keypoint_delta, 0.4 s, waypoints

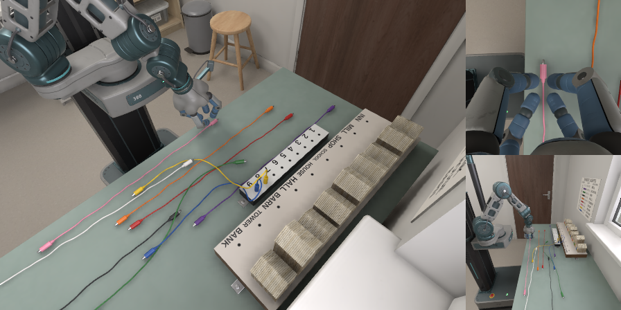R -115 605 611, 23 94 24, 3 24 -97, 23, tips 0 -21 157, 21 0 157, 0 21 157, -20 0 157. Camera 1404, -4 80 60, 100 5 0

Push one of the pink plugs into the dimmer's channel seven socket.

R519532521502498504503501496t500500500i500500500m500500500r500500500
